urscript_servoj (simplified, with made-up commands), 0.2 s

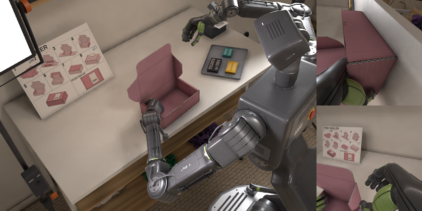R joints 84 61 -71 108 80 -52 68, 534 -168 1071, 6 64 -77, 100 -8 0, 34, tips 15 22 125, 21 71 125, 4 71 125, -13 71 122, -27 73 109. L joints 34 38 -47 100 54 -40 -66, 554 109 827, 74 0 -68, 1 100 0, 4, tips 12 -35 123, 20 -54 124, 5 -55 123, -12 -56 121, -28 -55 109. Torso joints 392. Base. Camera -295 837 2017, 51 -48 -72, -74 -67 -9
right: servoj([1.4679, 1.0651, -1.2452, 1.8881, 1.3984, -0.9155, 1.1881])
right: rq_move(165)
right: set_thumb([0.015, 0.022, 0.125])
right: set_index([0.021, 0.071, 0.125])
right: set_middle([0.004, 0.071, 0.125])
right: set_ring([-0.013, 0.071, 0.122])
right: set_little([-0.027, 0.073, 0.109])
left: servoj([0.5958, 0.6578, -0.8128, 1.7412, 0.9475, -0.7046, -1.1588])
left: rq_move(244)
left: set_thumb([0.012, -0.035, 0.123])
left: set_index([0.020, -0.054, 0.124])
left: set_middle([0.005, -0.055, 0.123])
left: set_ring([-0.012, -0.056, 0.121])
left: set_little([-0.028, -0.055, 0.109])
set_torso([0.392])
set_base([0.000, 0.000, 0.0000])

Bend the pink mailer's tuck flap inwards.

right: servoj([1.5882, 0.8317, -1.2802, 1.7872, 1.2994, -1.1363, 1.2561])
right: rq_move(190)
right: set_thumb([0.016, 0.027, 0.123])
right: set_index([0.021, 0.068, 0.125])
right: set_middle([0.004, 0.069, 0.125])
right: set_ring([-0.013, 0.070, 0.122])
left: servoj([0.5903, 0.6551, -0.8207, 1.7206, 0.9597, -0.6969, -1.1719])
left: rq_move(255)
left: set_thumb([0.019, -0.061, 0.112])
left: set_index([0.020, -0.041, 0.119])
left: set_middle([0.005, -0.052, 0.122])
left: set_ring([-0.011, -0.054, 0.120])
left: set_little([-0.027, -0.052, 0.109])
set_base([0.000, 0.000, 0.0004])
